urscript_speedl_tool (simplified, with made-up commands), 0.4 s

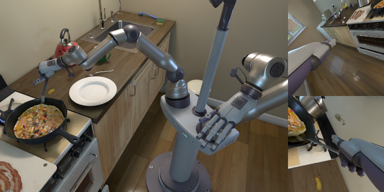R -502 720 942, -41 88 22, -88 -33 -33, 0, tips 71 106 87, 22 31 71, 5 26 64, -11 24 56. L 284 571 494, -1 100 -1, 77 1 64, 34, tips 61 -114 82, 33 -159 106, 6 -170 111, -22 -160 106. Camera 840, 2 65 76, 100 -4 0

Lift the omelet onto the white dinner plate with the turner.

right: speedl(in_tool([0.042, 0.038, 0.040, -0.11, 0.26, -0.23]), a=5)
right: rq_move(255)
right: set_thumb([0.001, -0.001, -0.003])
right: set_index([0.000, 0.000, 0.000])
right: set_middle([0.000, 0.000, 0.000])
right: set_ring([0.000, 0.000, 0.000])
left: speedl(in_tool([0.000, 0.000, 0.000, 0.00, 0.00, 0.00]), a=5)
left: rq_move(173)
left: set_thumb([0.000, 0.000, 0.000])
left: set_index([0.000, 0.000, 0.000])
left: set_middle([0.000, 0.000, 0.000])
left: set_ring([0.000, 0.000, 0.000])
